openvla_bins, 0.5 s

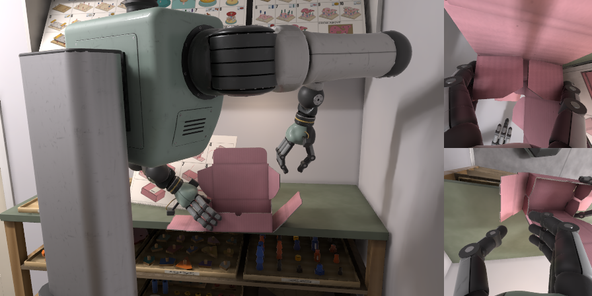R 227 59 1146, -16 91 37, -98 -12 -12, 35, tips 0 -27 145, 23 26 147, 0 26 146, -23 26 147. L -30 221 1205, 78 61 15, -3 -20 98, 126, tips 0 83 141, 23 -68 147, 0 -70 146, -23 -71 146. Base. Camera 508, -2 -98 -21

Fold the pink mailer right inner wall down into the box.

113 114 145 138 48 76 72 128 128 128 128 128 128 128 128 128 128 128 128 128 128 128 128 128 128 244 128 127 128 128 128 128 128 129 129 128 128 128 128 128 128
